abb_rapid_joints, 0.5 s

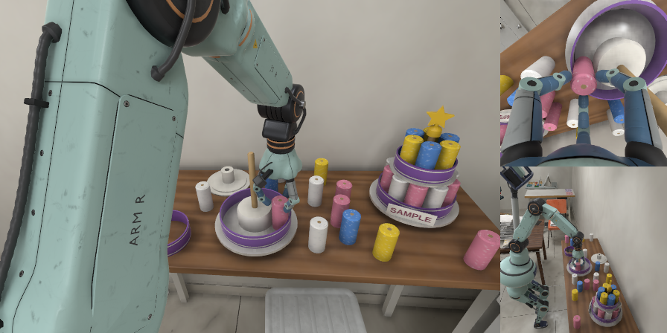R joints 20 18 105 5 49 -56, 426 -158 122, 0 1 -100, 84 53 0, 42, tips 0 -29 146, 26 14 146, -25 14 147. Torso joints 251. Base. Camera -82 -164 559, 83 12 -55, 10 -99 -7
MoveAbsJ [20.4,17.9,104.9,4.9,49.1,-55.7], vmax, fine, tool0;
g_MoveTo 42.4;
Set_thumb [0.0,-29.0,146.4];
Set_index [25.9,14.5,146.3];
Set_middle [-25.1,14.3,146.5];
Set_torso [251.1];
Set_base [0.0,0.0,0.0];

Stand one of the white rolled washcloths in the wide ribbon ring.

MoveAbsJ [20.5,16.7,104.2,4.8,51.1,-55.7], vmax, fine, tool0;
g_MoveTo 49.1;
Set_thumb [0.0,-32.9,146.5];
Set_index [28.0,15.7,146.3];
Set_middle [-28.1,16.3,146.5];
Set_base [0.0,-0.1,0.0];
